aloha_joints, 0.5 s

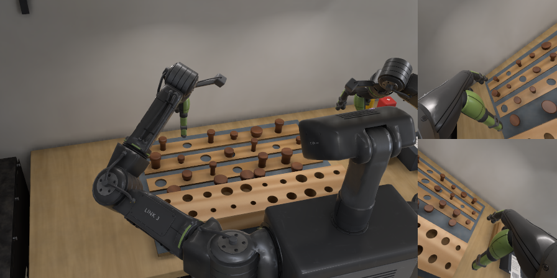R joints 92 61 -58 117 -104 98 -130, 454 -266 271, 0 0 -100, 100 0 0, 96, tips 15 -12 123, 23 105 124, 6 106 125, -10 40 70, -21 39 62. L joints 85 38 -51 95 58 -101 42, 561 205 263, 0 0 -100, -100 0 0, 96, tips 15 12 123, 23 -105 124, 6 -106 125, -10 -40 66, -21 -39 60. Torso joints 401. Base. Camera -486 434 1035, 75 -23 -61, -27 -96 3
[1.478, 0.662, -0.891, 1.651, 1.015, -1.757, 0.737, 1.00, 0.015, 0.012, 0.123, 0.023, -0.105, 0.124, 0.006, -0.106, 0.125, -0.010, -0.040, 0.066, -0.021, -0.039, 0.060, 1.612, 1.072, -1.008, 2.033, -1.812, 1.708, -2.276, 1.00, 0.015, -0.012, 0.123, 0.023, 0.105, 0.124, 0.006, 0.106, 0.125, -0.010, 0.040, 0.070, -0.021, 0.039, 0.062, 0.401, 0.000, 0.000, 0.000]

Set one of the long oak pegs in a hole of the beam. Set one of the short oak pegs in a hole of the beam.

[1.416, 0.518, -0.966, 1.479, 0.883, -1.577, 0.698, 0.55, 0.015, -0.014, 0.124, 0.024, -0.078, 0.125, 0.006, -0.081, 0.125, -0.010, -0.040, 0.066, -0.021, -0.039, 0.060, 1.453, 1.027, -1.097, 1.975, -2.001, 1.526, -2.275, 0.55, 0.015, 0.014, 0.124, 0.024, 0.078, 0.125, 0.006, 0.081, 0.125, -0.010, 0.040, 0.066, -0.021, 0.039, 0.060, 0.401, 0.000, 0.000, 0.000]
